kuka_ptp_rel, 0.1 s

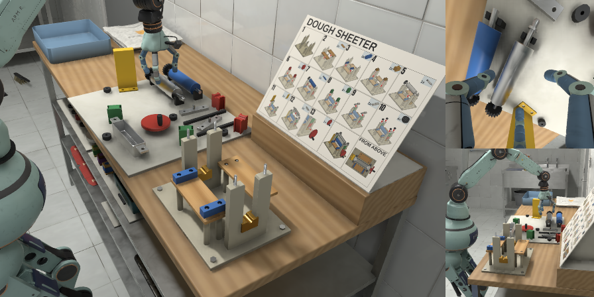R joints -22 34 85 -6 50 -153, 531 213 100, 8 0 -100, -100 2 -8, 93, tips 0 -55 147, 47 27 147, -47 27 147. Torso joints 280. Base. Camera 13 -978 660, 46 69 -56, 84 -54 2

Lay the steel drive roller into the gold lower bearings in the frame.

PTP_REL {A1 -0.37, A2 0.42, A3 -0.50, A4 -0.05, A5 -0.13, A6 -0.37}
GRIP(93.5)
